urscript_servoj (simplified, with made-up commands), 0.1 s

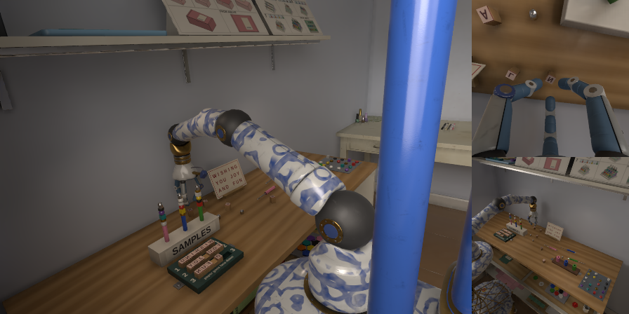R joints 6 58 -5 49 5 73 -79, 680 -87 69, 0 1 -100, 36 93 1, 31, tips 0 -23 147, 20 11 147, -20 11 147. Torso joints 477. Base. Camera -125 484 546, 65 -69 -32, -74 -66 -9
servoj([0.1062, 1.0187, -0.0868, 0.8576, 0.0840, 1.2654, -1.3812])
rq_move(200)
set_thumb([0.000, -0.023, 0.147])
set_index([0.020, 0.011, 0.147])
set_middle([-0.020, 0.011, 0.147])
set_torso([0.477])
set_base([0.000, 0.000, 0.0000])

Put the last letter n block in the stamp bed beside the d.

servoj([0.1045, 1.0112, -0.0857, 0.8744, 0.0824, 1.2502, -1.3888])
set_index([0.020, 0.012, 0.147])
set_middle([-0.019, 0.011, 0.146])
set_base([0.000, 0.000, 0.0002])
